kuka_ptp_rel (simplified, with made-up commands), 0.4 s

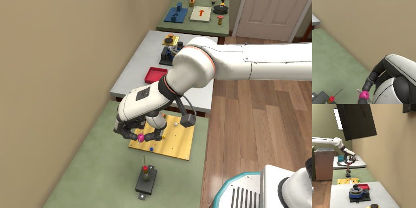R joints -10 -1 98 -10 54 -21, 620 132 883, 0 0 -100, 97 26 0, 6, tips 24 46 155, 25 83 157, 9 63 91, -14 60 81, -31 58 74. Torso joints 211. Camera 446 438 1373, 27 -66 -70, -93 -36 -1

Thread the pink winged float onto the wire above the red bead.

PTP_REL {A1 -7.06, A2 -2.68, A3 -0.61, A4 -8.85, A5 3.91, A6 11.34}
GRIP(0.0)
